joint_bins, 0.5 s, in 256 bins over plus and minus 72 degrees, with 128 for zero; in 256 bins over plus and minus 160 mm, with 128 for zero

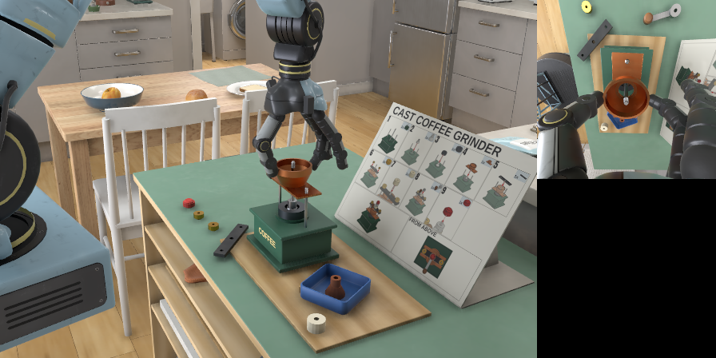R joints -10 34 5 106 -5 40 31, 689 153 991, 1 -1 -100, 97 -24 1, 69, tips 0 -48 176, 30 95 176, 0 45 178, -30 95 176. Torso joints 565. Camera -69 -703 1445, 58 71 -39, 78 -63 0

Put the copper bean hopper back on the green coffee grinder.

128 128 128 128 128 127 128 91 128 128 128 128 128 128 128 128 128 128 128 128 128
